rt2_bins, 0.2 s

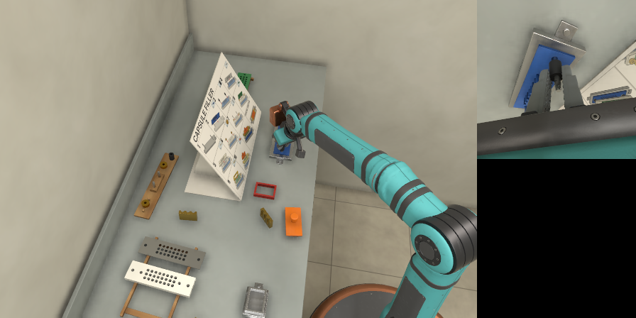R 329 -610 54, 15 -34 -93, 92 40 0, 16. Base. Camera 550 377 1185, -4 -64 -77, -100 6 1

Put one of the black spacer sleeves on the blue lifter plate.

0 128 128 124 128 128 128 234 128 128 128
